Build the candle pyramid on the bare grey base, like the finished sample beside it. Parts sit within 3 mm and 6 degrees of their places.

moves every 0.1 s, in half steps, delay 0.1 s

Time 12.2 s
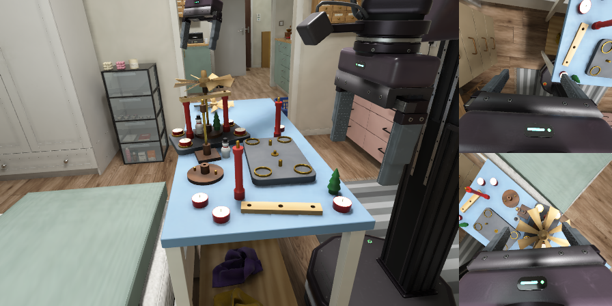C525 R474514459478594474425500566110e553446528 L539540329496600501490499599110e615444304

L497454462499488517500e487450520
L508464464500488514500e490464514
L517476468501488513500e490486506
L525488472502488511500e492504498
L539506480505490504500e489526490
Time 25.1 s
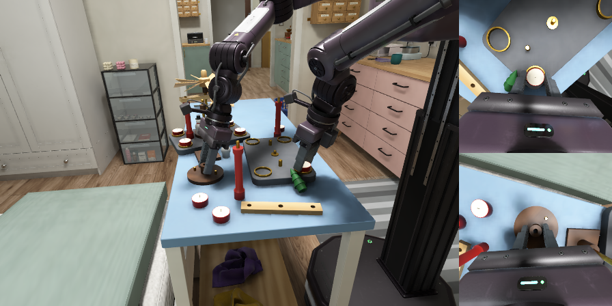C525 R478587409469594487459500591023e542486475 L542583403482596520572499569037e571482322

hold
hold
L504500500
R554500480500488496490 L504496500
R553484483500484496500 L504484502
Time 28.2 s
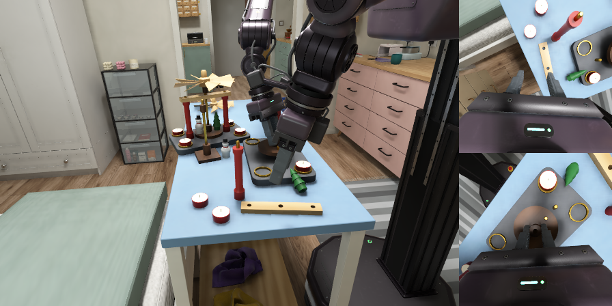C525 R529577425526594478435500424023e539463497 L518562358476597512542499591049e595468305

R505504504
R503506505
R503510505
R503512505
R505512504
R505512504
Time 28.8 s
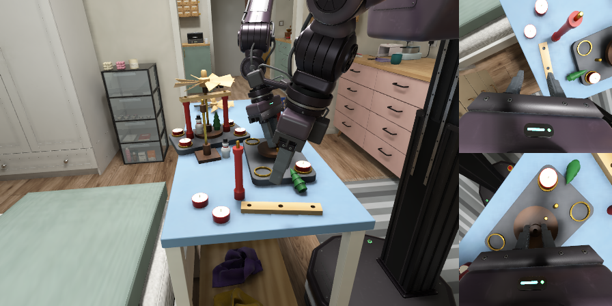C525 R528578425526594478435501424023e539464497 L518562358476597512542499591049e595468305

R505514504
R505514504
R505512504
R503508505e497528476
hold
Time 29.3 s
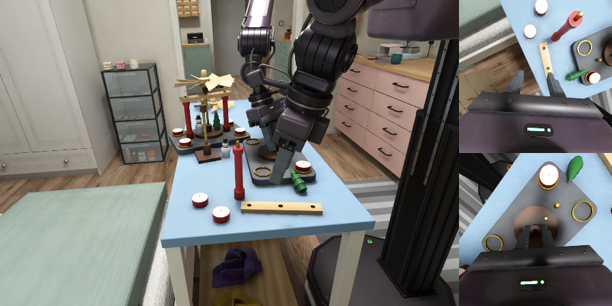C525 R528581425527594478435501424023e539466496 L518562358476596512542499591049e595468305

hold
hold
R505504504500500500512
R505502504 L500502500500500500503
L482506497500506500500
L459512495500514500500
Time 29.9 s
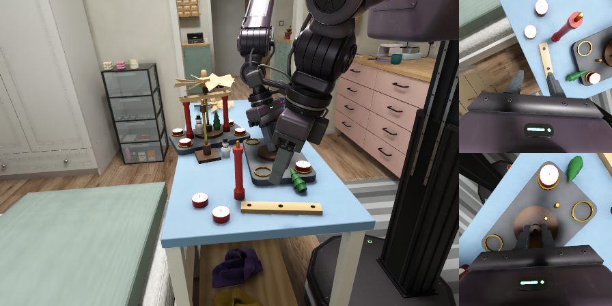C525 R528581425527594478435500424034e539467497 L516562357477596512544499590052e594468305

L432520498500522500500
L416526502499528498500
L409528513497532499500
R503496505 L416530535500536500500e371518599
R506476506 L434530564502536499500e375518613
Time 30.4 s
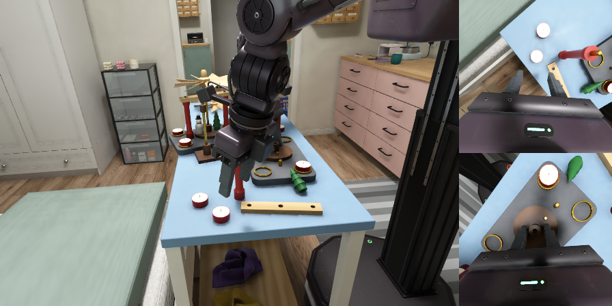C525 R528581425527594478435500424035e539467497 L495568359481597517564499577052e579470313

R506454506 L447528584500536500500
R508428512500508500500 L468534594500534500500
R510410522500518500500 L487538599502532499500
R512412545502534499500 L509540580502524496500
R516424566502554499500e531474582 L526536562504518495500
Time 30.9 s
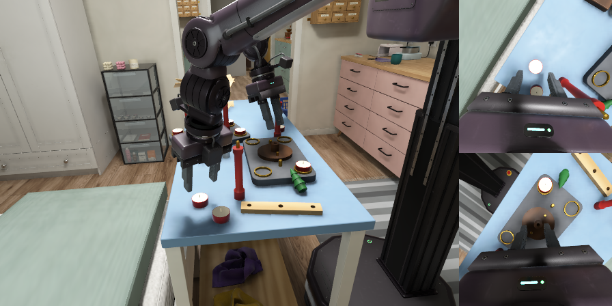C525 R529562429523594475428499431035e541458506 L478577377486597522582499557052e559474334

R519450585500570500500 L539524549
R521470596500580500500
R521486603501584497500 L546508542
R519496607501586497500e576522585
R519498607502586499500e581520574
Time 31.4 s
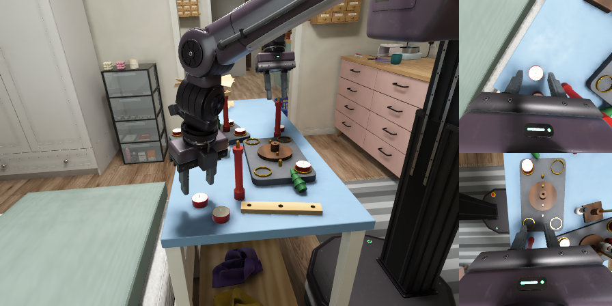C525 R533551453501594465400500496035e561456540 L477580378486597522583499556052e557477338

R520498609502586499500e588528563
R521504610500588500500e588530548
R521510610500586500500e580534536
R519526604502578499500e560526519
R518544588502564499500
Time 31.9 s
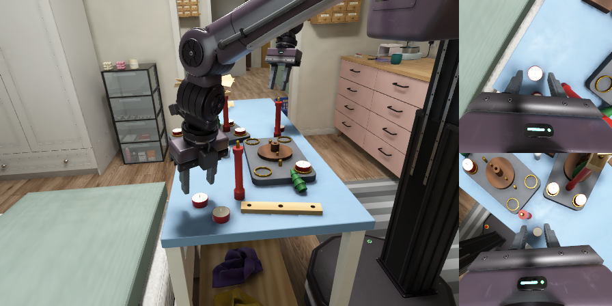C525 R537552483475594475429500571035e596466561 L477580379486597522583499556052e556476338

R513546553502540499500
R508540523500518500500
R505524508
L537508531
hold
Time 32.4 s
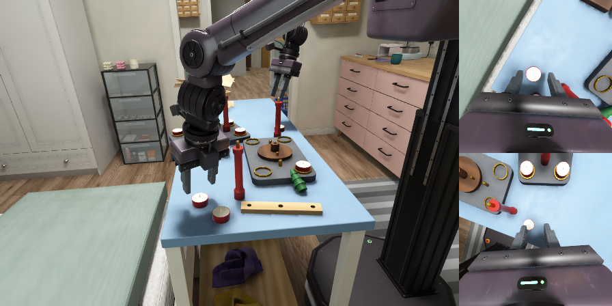C525 R539561492470594482450500587035e608470563 L478580379487597522583499555052e556477339

hold
L542524535
L544542539503512493500
L544546539
L540536536504510495482
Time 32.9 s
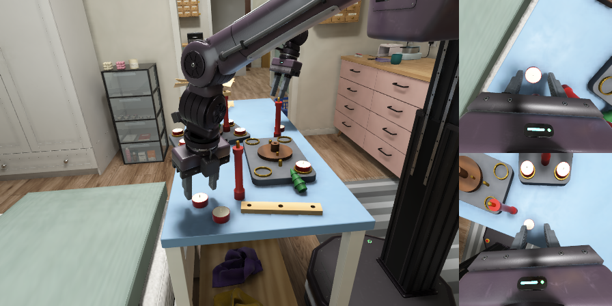C525 R539561492470594482450500586035e608470563 L478586379487597522583499555052e556480341

L544526539
R507502503 L545514540
L546510542
hold
hold
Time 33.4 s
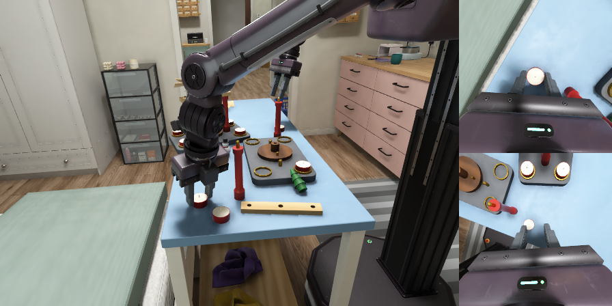C525 R539561492470594482450500586035e608470563 L477589378486597521583499556037e555482342

hold
L548508545506512494496
L547502544
L545484540504512495500
L542462540
L544434543502510496500e480472532
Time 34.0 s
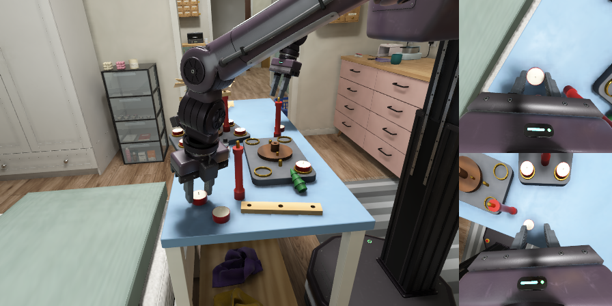C525 R539561492470594482450500586035e608470563 L477583378486597521583500556037e556479339

L548416545
L555412553502510496500
L563424562502508496500
L571446573501506497500
L576472582501504497500
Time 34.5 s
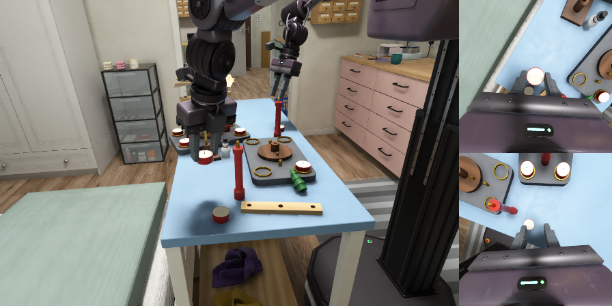C525 R539561492470594482450500586035e608470563 L485561388485597521583500556037e560467332

L575496580501502497500
L571510578501500497500
L570516579500500500500e466518550
L569516577
L567514576
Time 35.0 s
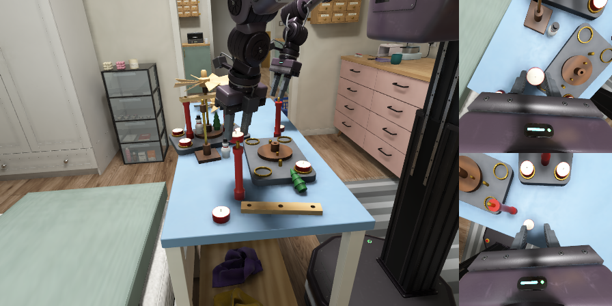C525 R539561492470594482450500586035e609471563 L503562410485597521583500556037e558469335

L571514578
L571516578
L569516577
L570518576e474524567
L570518576e476522570
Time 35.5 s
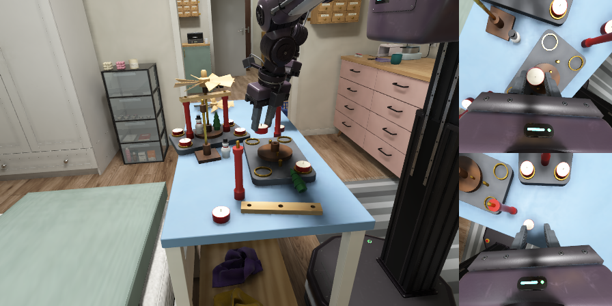C525 R539561492470594482450500586035e608470563 L522566432486597521583500556037e552474348

L570522576e480528572
L568530573e485536574
L559540562e491536568
L547552548
L530550528
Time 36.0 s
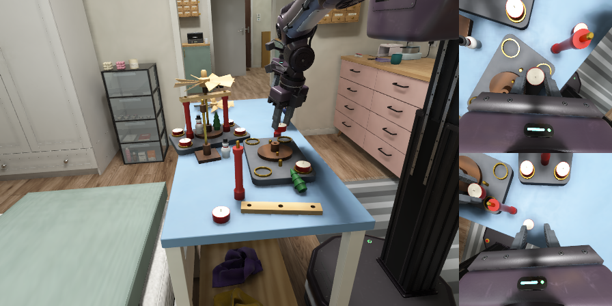C525 R539561492470594482450500586035e608470563 L537574449486597521583500556037e548480363

L514538510
L506520498
hold
hold
hold
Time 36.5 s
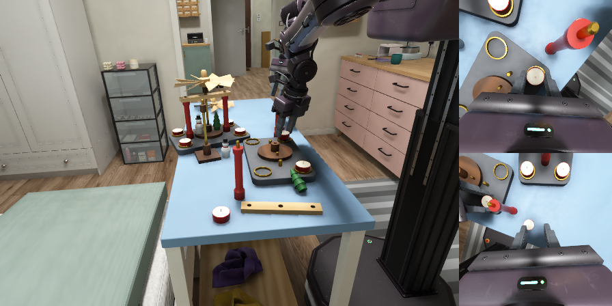C525 R539561492470594482450500586035e608470563 L539581452486597522583500556037e549486367

hold
L506502498
L508502495
L508502495
L505504497
L506508498
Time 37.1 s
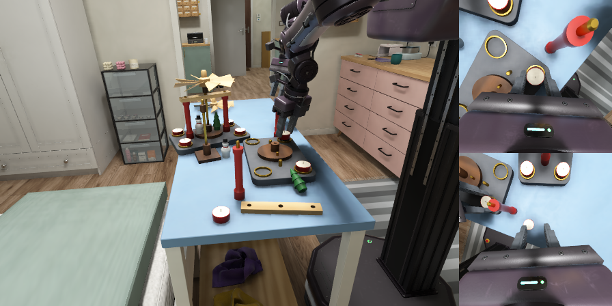C525 R539561492470594482450500586035e608470563 L539581451486597522583500556037e549486367

L506510498
L504512500
L503512498
hold
hold
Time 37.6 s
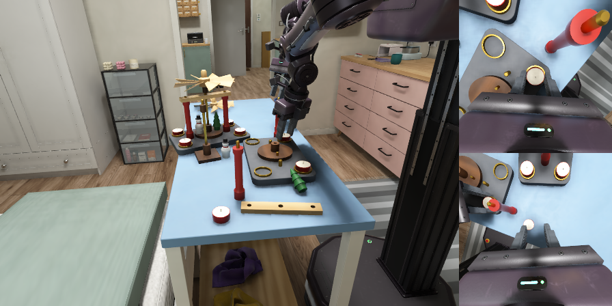C525 R539561492470594482450500586035e608470563 L539583451486597522583500556037e549488367

hold
L503502498500500500512
L503500498
hold
hold
hold
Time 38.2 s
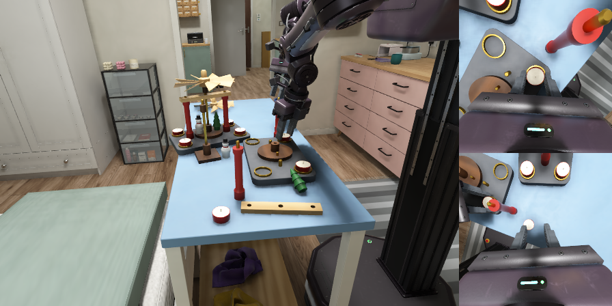C525 R539561492470594482450500586035e608470563 L539583451486597522583500556049e549488367

hold
L504500500
L504494500
L505478497
L505464490500500500495e496476493
L506458461
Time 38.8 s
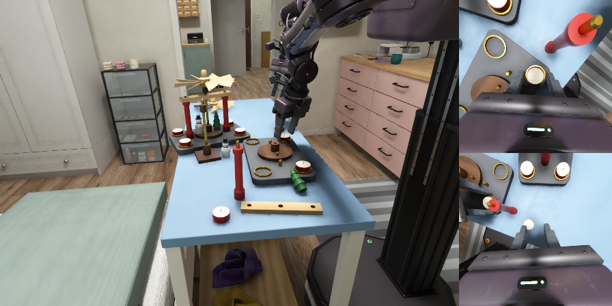C525 R539561492470594482450500586035e608470563 L539579451486596522583500556049e549485366

L505460426501500502500
L503470405502500503500
L504482398504500502500e533476396
L504488398e540476403
L504490398501500502500e549478407
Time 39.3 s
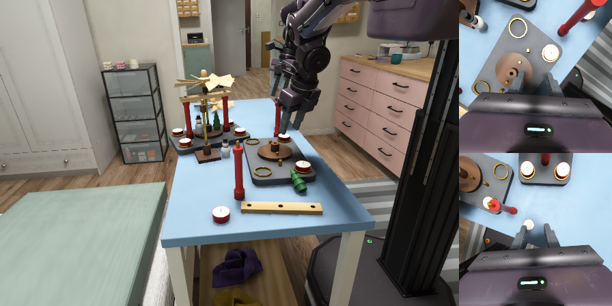C525 R539561492470594482450500586035e608470563 L539571432484596524583500556044e553478345

L502492399501500502500
L504492398501500502500
L502492396504498502500
L502496396504498502500
L503502401e566488451
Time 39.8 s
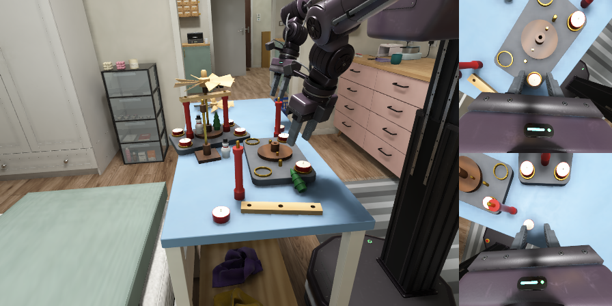C525 R539561492470594482450500586035e608470563 L539567401482595527583500556044e579472313

L502508411501500502500e552490469
L502516437
L503522465
L504518483
hold
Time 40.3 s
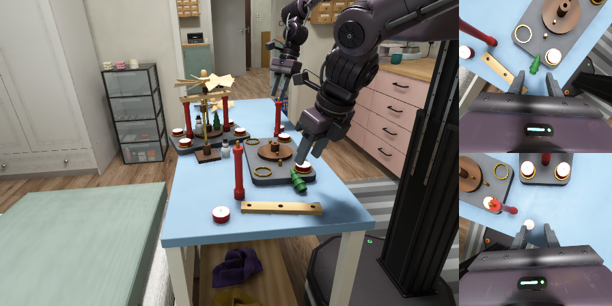C525 R539561492470594482450500586035e608470563 L539570385481594528583500556044e592471306

hold
hold
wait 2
L503502498
L504502495
hold
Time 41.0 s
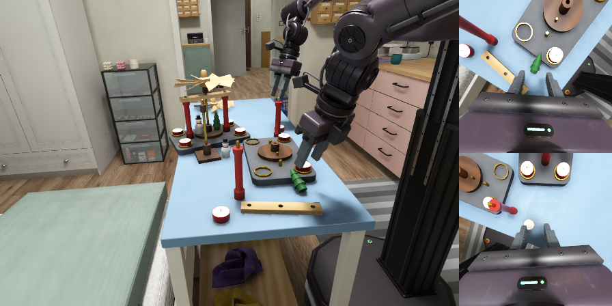C525 R539561492470594482450500586035e608470563 L539570384481594528583500556044e593471306

hold
hold
R485506503498494504517 L504504500495502496500
R462508500495490508500 L503504501488506493500
R437512502492484510500 L502506503481510489500
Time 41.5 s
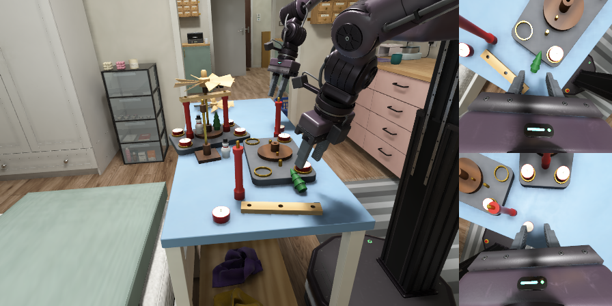C525 R534561492468593480446500584035e606470562 L539570384484596525584500554044e589471308

R420514501491480513500 L502508503476510485500
R413514501490478514500 L500506504473512484500
R412514500488478515500 L502504503471512485500
R413514498486478516500 L504504502472512487500
R416514499487478513500 L502504503472512487500e417494586
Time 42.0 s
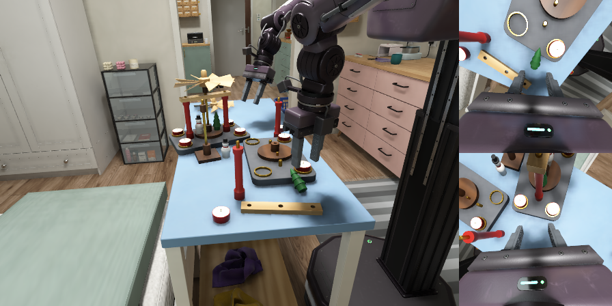C525 R512565491463586465432500573052e596469561 L538571385498600504589500546044e572470318

R426520500489480512500 L502508503472512487500
R437526498490482511500 L502510503471512488500e425492602
R462528500493490507500 L504512502474510488500e437490602
R485524503497496502500 L501512502476508492500e449490599
R501514502 L504518500482506495500e463498583
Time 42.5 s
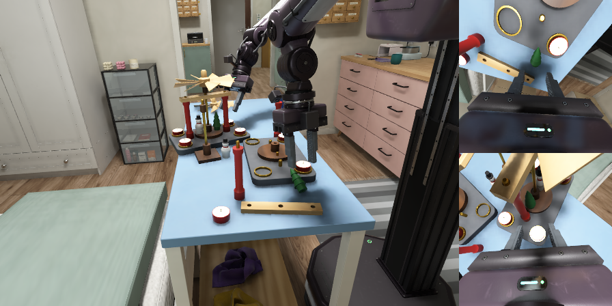C525 R493572491463579451421500561052e581471555 L537574386509597476594500535044e553465344

R507506500501500502500e448506471 L504520500491504497500e477508560
R506500501 L505514497496502498500
L505508497
hold
hold
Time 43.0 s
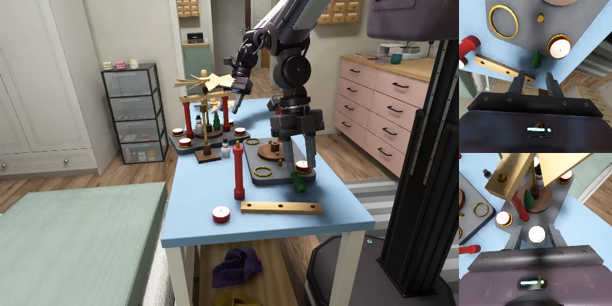C525 R493572491462579451421500561052e580470555 L537577387510595471594500534044e551465350

hold
hold
hold
R507500500
hold
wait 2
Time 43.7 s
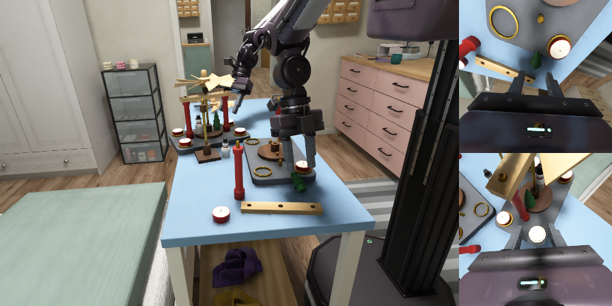C525 R494572491462579451421500561052e580470555 L537577387510595472594500534044e551465350

R505522504
R506542506
R508546505
R505536504500500500478
R506522501
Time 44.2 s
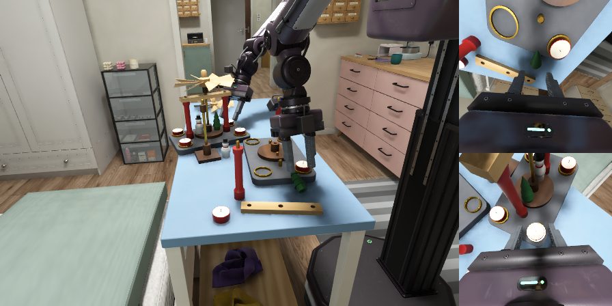C525 R494581491462579451421500561052e577474553 L537577387510595472594500534044e551465350

R506510501
hold
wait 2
R506502501502500499491
hold
R507502503
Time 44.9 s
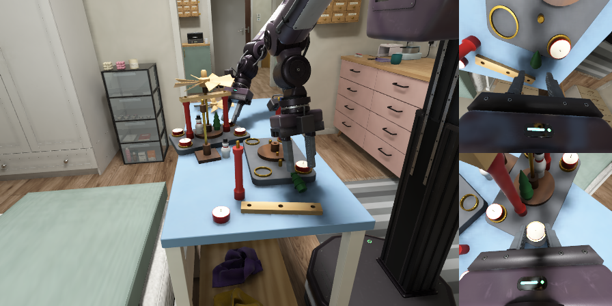C525 R494582491462579451421500562038e576474552 L537577387510595472594500534044e551465350

R514500510500502500500
R524500518500506500500
R537502531502508499500
R546502539502508499500
R548500538502508499500
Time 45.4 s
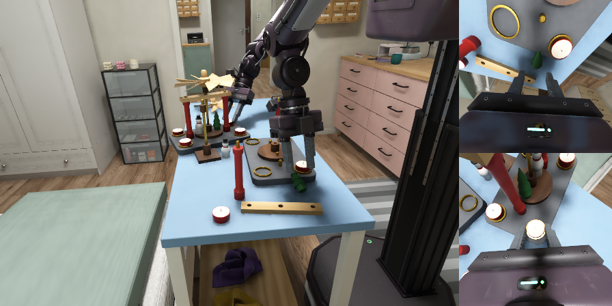C525 R497582495459579454424499566031e583474556 L537577386510595472594500534044e550465350

R536502534500508500500
R525504524500506500500
R513502509
hold
R506500501502500499503
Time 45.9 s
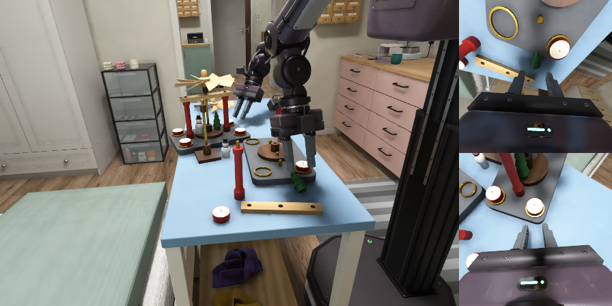C525 R504582501457579456428500569029e589473558 L537577387510595471594500533044e551465350

hold
hold
R503496498500492500540 L505512497
R503496498503484501540 L503528498
R504496500504476500540 L503540498
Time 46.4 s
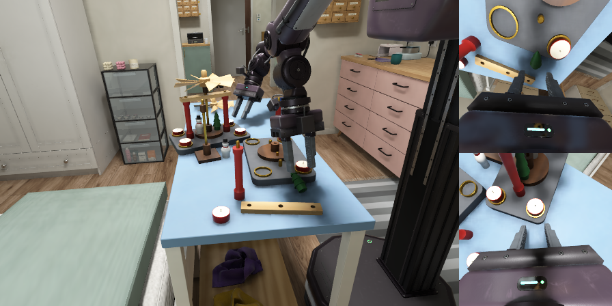C525 R504582501458579455426500568045e588473558 L537577387510595471594500534044e550466350

R506498501504470500540e443512475 L505544497
R504496502504468500536 L506536498
R506496501504468500500 L506526498500502500479
R504494502506466501500 L505514497
R505496504506466501500 L505508497
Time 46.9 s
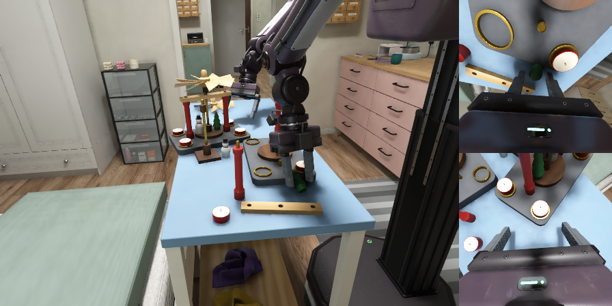C525 R503580501473581448409497542110e584472556 L537587387510595471594500533044e550472352

R502496503504466502500
R502496503504468502500
R502496503507468503500
R505498504507466503500e428512454
R502496503504466502500
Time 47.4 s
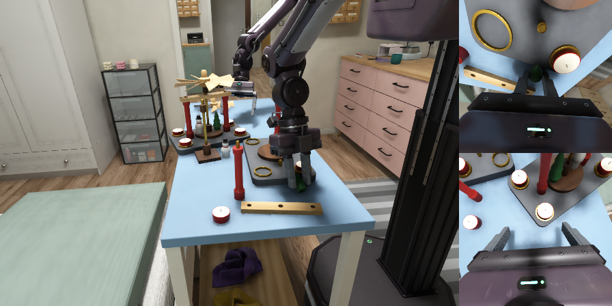C525 R503579501487583445401494514110e578471553 L537588387510595472594500533029e550472352

R504498502504468502500 L506496498498498501493
R500498504505468504500 L504478500500498500504
R502500503505466504500e423518440 L504460502506500501500
R502498503505466504500 L501452513516500506500
R503500501504468502500 L498452527525498510500
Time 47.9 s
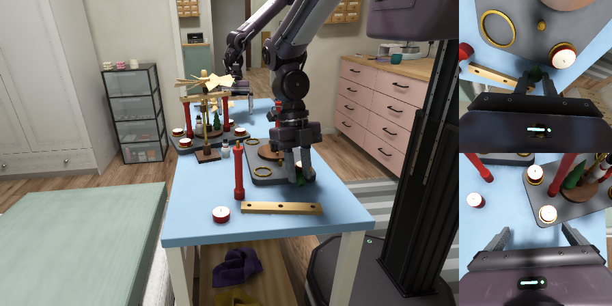C525 R502579502502584446402491481110e569470548 L537583387510596473594500533029e550469350

R502500499502468503500e425524427 L496462531531496511500
R504502495502466503500 L494476532534498512500
R510506489502466503500 L494486535534498512500e523502459
R511504484500464504500e428530418 L494488535534498512500e523508466
R514506481498468501500e435536413 L496490534532498513500e522514464
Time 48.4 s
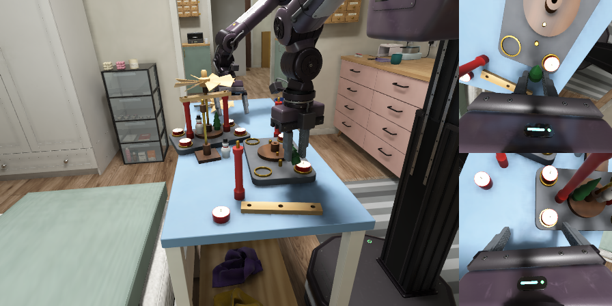C525 R500579502515586451413487451110e560470540 L534573396499600502594500535029e559464334

R523512476497472499500e438532414 L496490534533496514500e524520468
R530516469499480498500e449532424 L494490535535496513500
R538522464 L496488534535498513500
R541524467 L496488534533498514500
R538520473 L496490534532498513500
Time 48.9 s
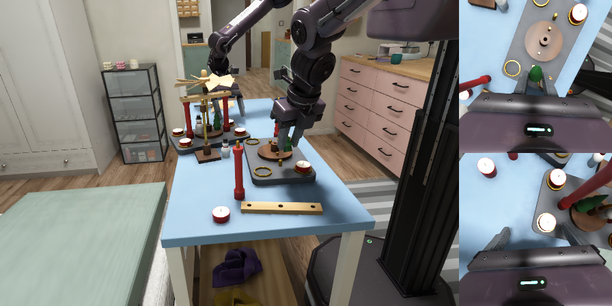C525 R499582498521587455424485436110e555474534 L531569407485592536593500538029e572469319

R534514478498496497500 L493494533533498514500
L494500532533496514500
L496514531532496513500
L496528527528498513500
L500538514517500508500e477536524
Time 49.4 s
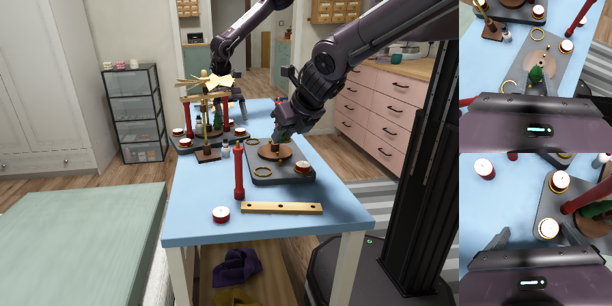C525 R501584497521587455425485436110e555474535 L529569416473575561591500541029e580479314

L504538507507500503500e470524527
L504524502e472514523
L504510500501500502500e475508521
hold
hold
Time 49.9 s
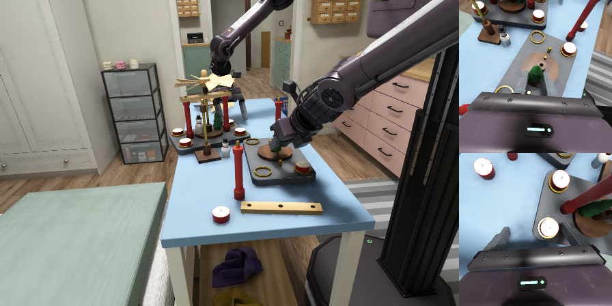C525 R500584497521587455425485436110e555474535 L528575418471570565591500541029e579481315

hold
hold
R525502484 L504502500
hold
R526504485
R526504485
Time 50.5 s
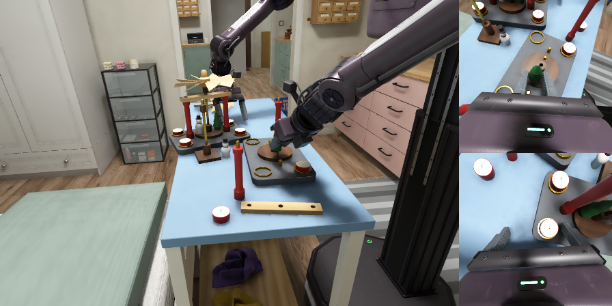C525 R500584496521587455425485436110e555474534 L528575418471570565591500541029e578481315

hold
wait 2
L506508498
L506510498
L505512497
L503514498
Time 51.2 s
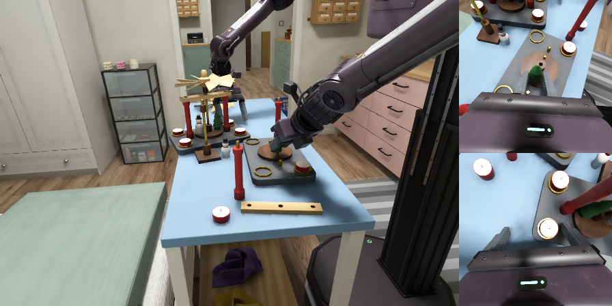C525 R500584496521587455425485436110e555475534 L528576418471570565591500541029e578482315

L503516498
L504514500
L506514498
L506512498
L503508498
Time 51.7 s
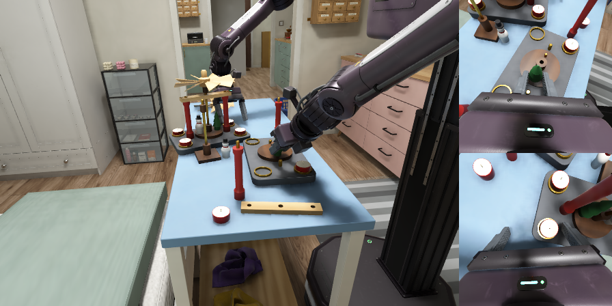C525 R500584496521587455425485436110e555475534 L528579418471570565591500541029e578484316

hold
hold
hold
R529504486
R532506484
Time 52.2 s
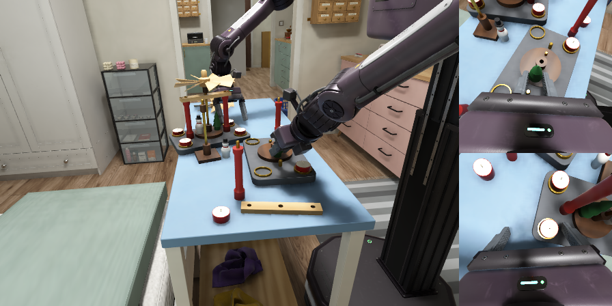C525 R500584496521587455425485436110e555475534 L528579418471570565591500541029e578484316

R532508484499498498500
R531506489
R531504497
R529502501
R526502500
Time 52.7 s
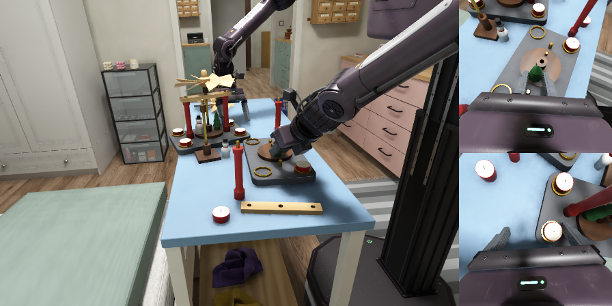C525 R503585496520587455425484436110e557475536 L528579418471570565591500541029e578484316

R528502503
R531502508
R534502512
R536504515
R537504517502500496500
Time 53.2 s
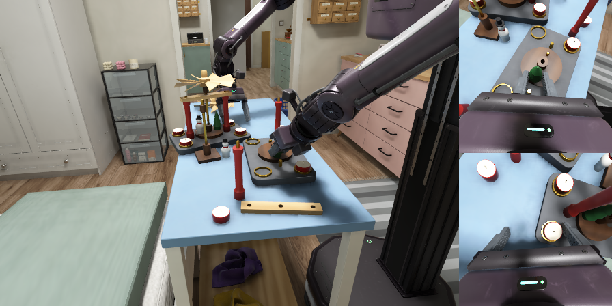C525 R503585497520587454425483436110e558474538 L528580417471570565591500541029e578484316

R538506518
R538506518 L506502501
R541508519
R542508521
R541508523
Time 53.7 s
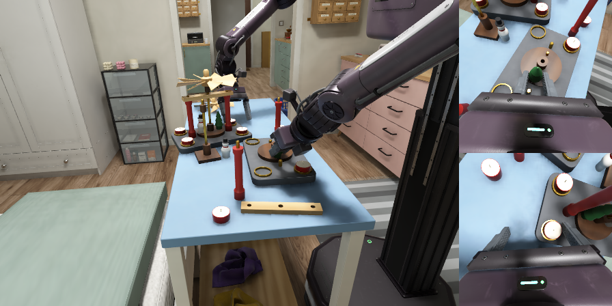C525 R504584499519587454425482436110e560474540 L528580417471570565591500541029e578484316

R542510525
R542510525
R545510526505500492500
R545510526
R546512527
